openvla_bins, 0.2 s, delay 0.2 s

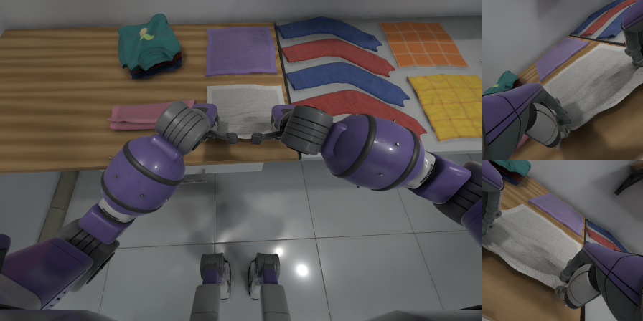R 96 -73 552, 0 39 92, 2 -92 39, 0, tips 17 44 121, 20 61 126, 3 59 125, -13 53 122. L -80 -76 553, 0 39 92, -2 92 -39, 0, tips 17 -45 122, 24 -59 126, 4 -57 125, -13 -53 122. Base. Head 0 66. Camera 1263, 0 -41 -91

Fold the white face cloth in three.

128 122 123 119 128 128 0 128 128 128 128 128 128 128 128 128 128 128 128 128 122 124 119 128 128 0 128 128 128 128 128 128 128 128 128 128 128 128 128 128 128 128 128
